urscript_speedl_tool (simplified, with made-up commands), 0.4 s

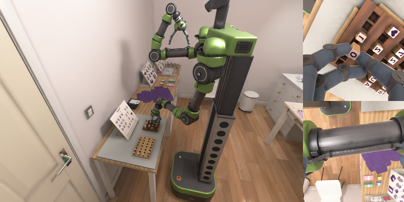R 209 244 1183, 0 100 0, -98 0 22, 126, tips 0 -75 146, 12 74 147, -12 74 147. L 13 952 1049, 6 100 -1, -96 5 -27, 0, tips 0 12 145, 12 -11 146, -12 10 129. Base. Camera 1831, -2 56 83, 100 3 0

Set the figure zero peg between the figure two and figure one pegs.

right: speedl(in_tool([0.000, 0.000, 0.000, 0.00, 0.00, 0.00]), a=5)
right: rq_move(0)
right: set_thumb([0.000, 0.000, 0.000])
right: set_index([0.000, 0.000, 0.000])
right: set_middle([0.000, 0.000, 0.000])
left: speedl(in_tool([-0.002, 0.003, 0.034, 0.01, 0.02, -0.01]), a=5)
left: rq_move(255)
left: set_thumb([0.000, 0.000, 0.000])
left: set_index([0.000, 0.000, 0.000])
left: set_middle([0.000, 0.000, 0.000])
set_base([0.000, 0.000, 0.000])
